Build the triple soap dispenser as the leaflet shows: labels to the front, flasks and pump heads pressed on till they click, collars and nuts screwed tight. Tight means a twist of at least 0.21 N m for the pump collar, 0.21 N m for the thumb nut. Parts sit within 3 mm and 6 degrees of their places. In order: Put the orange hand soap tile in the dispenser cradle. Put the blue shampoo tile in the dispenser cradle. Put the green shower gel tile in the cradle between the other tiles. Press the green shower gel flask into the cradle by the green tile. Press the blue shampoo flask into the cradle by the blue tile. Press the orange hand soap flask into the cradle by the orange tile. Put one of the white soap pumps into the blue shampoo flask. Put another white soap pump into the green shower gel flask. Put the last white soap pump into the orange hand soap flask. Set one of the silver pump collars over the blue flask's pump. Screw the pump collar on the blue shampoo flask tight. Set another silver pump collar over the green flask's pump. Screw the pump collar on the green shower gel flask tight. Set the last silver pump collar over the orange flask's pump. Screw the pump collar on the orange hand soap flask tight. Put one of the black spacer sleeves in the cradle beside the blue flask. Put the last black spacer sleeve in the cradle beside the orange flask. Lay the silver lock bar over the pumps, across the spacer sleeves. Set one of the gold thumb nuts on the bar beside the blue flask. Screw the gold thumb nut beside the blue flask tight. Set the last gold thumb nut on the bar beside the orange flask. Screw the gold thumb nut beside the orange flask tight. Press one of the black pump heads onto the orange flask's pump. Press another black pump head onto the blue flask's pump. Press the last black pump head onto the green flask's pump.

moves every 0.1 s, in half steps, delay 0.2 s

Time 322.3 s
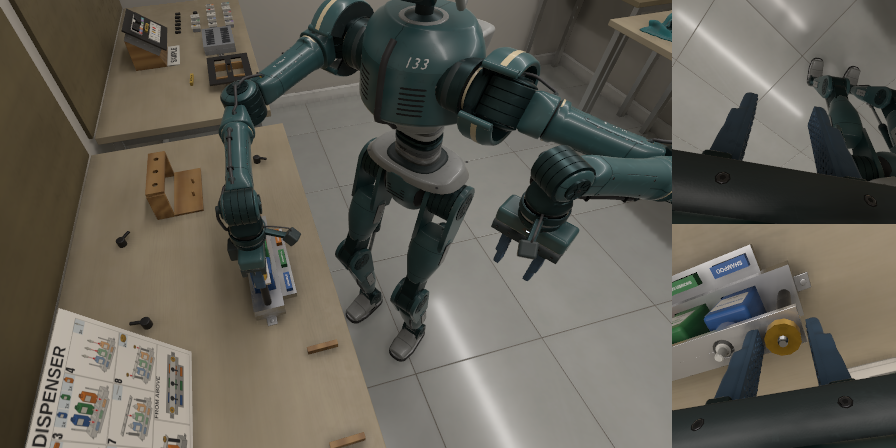C548 R455681372501600500537500407038e447620446 L576647353500600500429500570045e643614377

R500500500500382500500e499492497
R500500500500396500500
R498498499500420500500
R500500500501448498500
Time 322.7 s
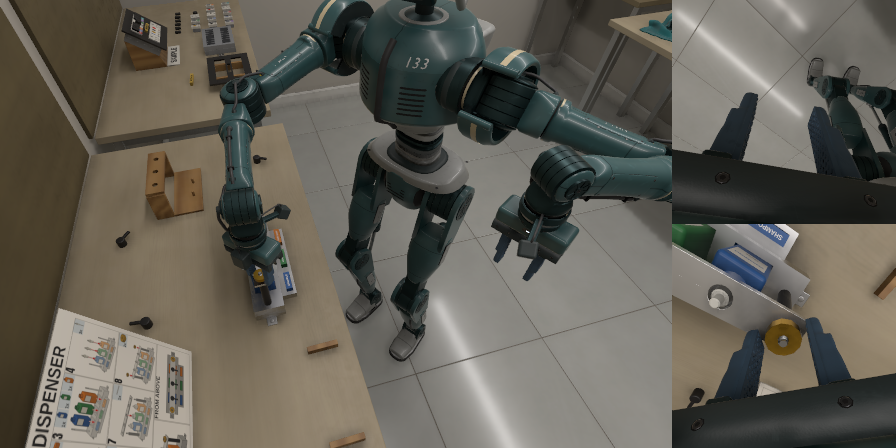C548 R455681372500600500594500465038e446618446 L576647353500600500429500570045e643614377

R500500500501476498500
R500500500500494500500
R500500500
hold
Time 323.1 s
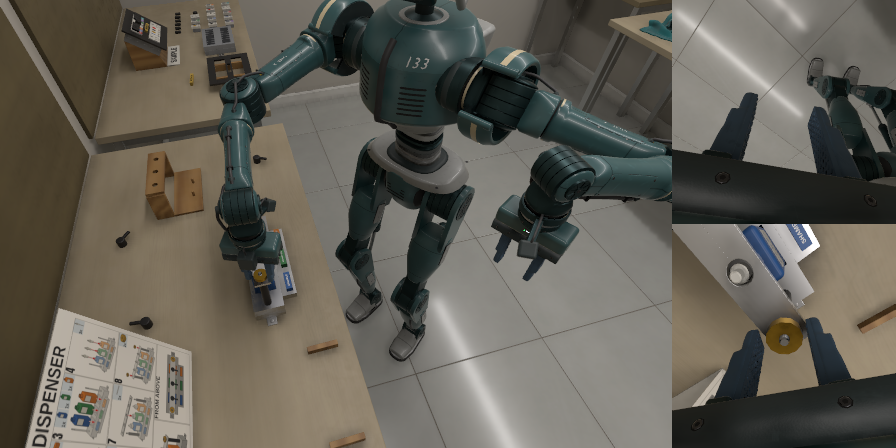C548 R455680372500600500599500489038e447618446 L576647353500600500429500570045e643614377

R500500500500500500485
hold
hold
hold
hold
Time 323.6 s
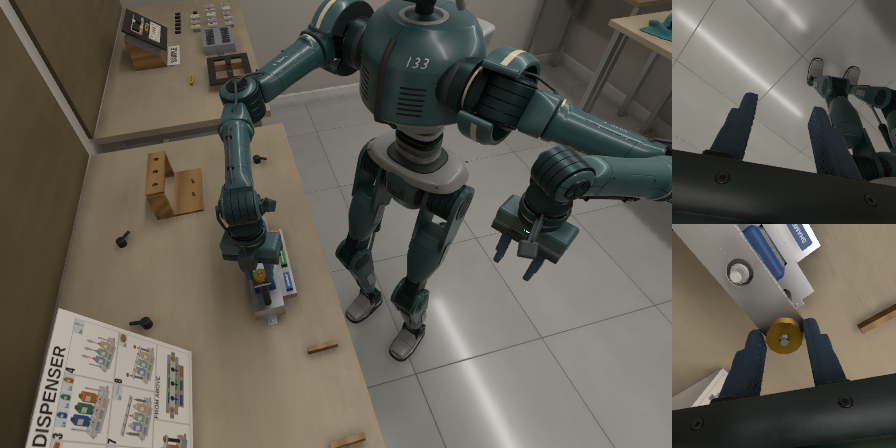C548 R455680372500600500599500489028e447618446 L576647353500600500429500570045e643614377

hold
R500500500500516500495
R500500500500544500500
R500500500500572500500
